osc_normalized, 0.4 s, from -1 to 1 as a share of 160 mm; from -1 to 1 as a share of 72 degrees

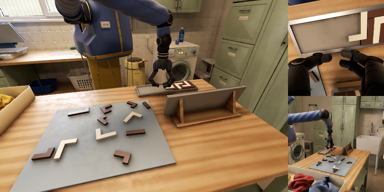R 682 32 60, 1 0 -100, 60 80 0, 20, tips 0 -22 159, 15 21 161, -15 20 160. Camera 1202 -487 430, -69 51 -52, 60 80 -1

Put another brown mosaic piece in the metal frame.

[0.075, -0.687, 0.033, 0.002, -0.007, -0.186, 0.74, 0.000, 0.000, 0.000, 0.000, 0.000, 0.000, 0.000, 0.000, 0.000]
